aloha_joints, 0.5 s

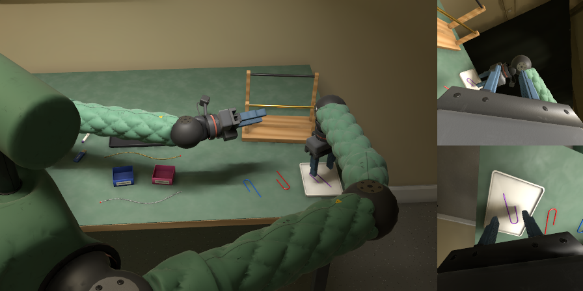R joints 85 12 -101 62 91 -76 151, 951 39 849, 0 0 -100, -98 17 0, 50. L joints 47 55 -62 120 -23 -35 141, 818 175 1029, 91 -41 3, -25 -52 82, 40. Torso joints 687. Camera -153 -733 2025, 52 57 -64, 74 -67 0
[0.815, 0.955, -1.090, 2.096, -0.410, -0.604, 2.465, 0.37, 1.476, 0.209, -1.760, 1.090, 1.580, -1.332, 2.634, 0.46, 0.687]

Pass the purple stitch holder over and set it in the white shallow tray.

[0.819, 0.956, -1.091, 2.096, -0.405, -0.604, 2.464, 0.37, 1.550, 0.282, -1.748, 1.250, 1.605, -1.382, 2.712, 0.46, 0.685]
